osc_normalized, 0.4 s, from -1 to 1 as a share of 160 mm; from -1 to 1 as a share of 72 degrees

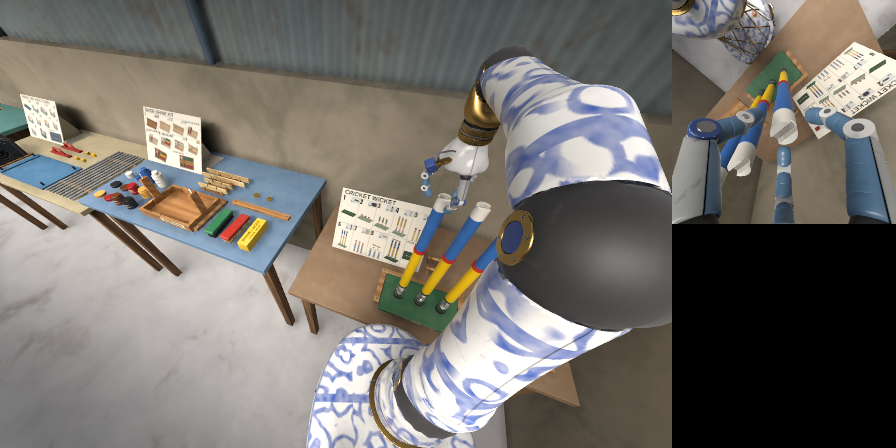R 426 -96 560, 0 0 -100, 100 -6 0, 56, tips 0 -36 147, 31 18 147, -31 18 147. Base. Camera 19 153 917, 66 2 -75, 2 -100 0

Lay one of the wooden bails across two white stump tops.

[-0.006, 0.001, 0.379, 0.000, 0.000, 0.000, 0.22, 0.000, 0.000, 0.000, 0.000, 0.000, 0.000, 0.000, 0.000, 0.000, 0.000, 0.000, 0.000]
